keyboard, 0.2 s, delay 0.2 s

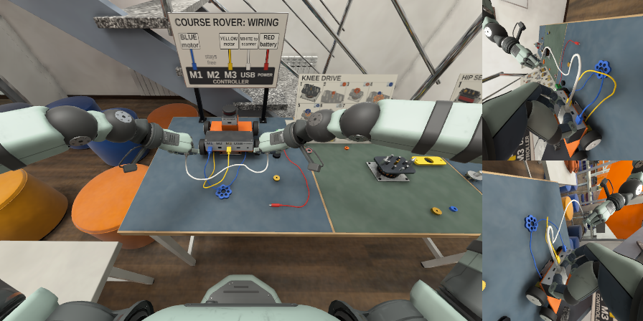R 82 377 365, 0 87 49, -100 0 1, 6, tips 15 26 91, 15 51 92, 6 38 52, -9 36 47. L -169 375 360, 0 87 49, -100 0 0, 6, tips 15 -26 91, 16 -51 92, 5 -38 52, -9 -36 47. Base. Head 0 49. Camera 546, 0 75 66, 100 0 0

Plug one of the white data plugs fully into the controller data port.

R> x6 L> x6
